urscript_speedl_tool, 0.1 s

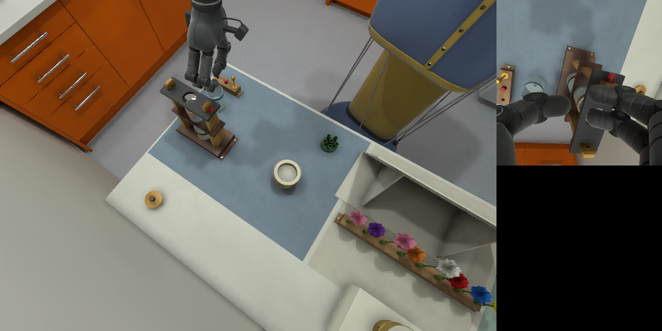R -112 499 409, -10 98 -19, -38 -21 -90, 18, tips 0 -21 158, 15 19 160, -15 20 160. Base. Camera 782, -4 94 33, 100 4 0

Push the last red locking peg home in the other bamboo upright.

speedl(in_tool([-0.121, -0.165, 0.030, -0.19, 0.26, 0.34]), a=5)
rq_move(225)
set_thumb([0.000, 0.000, 0.000])
set_index([0.000, 0.000, 0.000])
set_middle([0.000, 0.000, 0.000])
set_base([0.000, 0.000, 0.00])
